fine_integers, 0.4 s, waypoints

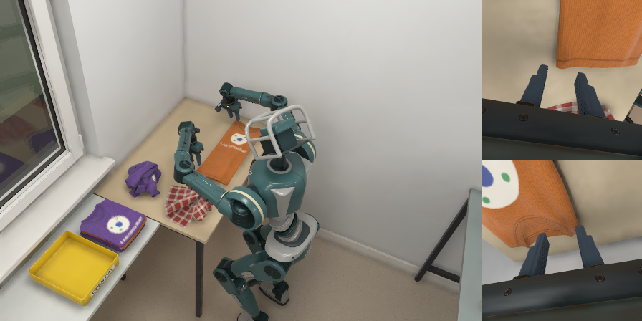R 548 -442 78, -16 -25 -96, 99 -4 -15, 38. L 497 -32 73, -23 -4 -97, -97 -3 23, 38. Base. Camera -495 1189 1649, 37 -61 -70, -82 -57 7
54826,-44170,7791,21743,21257,-4414,3816,49739,-3219,7323,21230,-20461,-2045,3825,0,0,0

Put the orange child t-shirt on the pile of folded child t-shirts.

49376,-39496,8837,25255,16915,-2013,4485,51498,-2961,8134,18338,-23333,-1479,4494,5,1,1
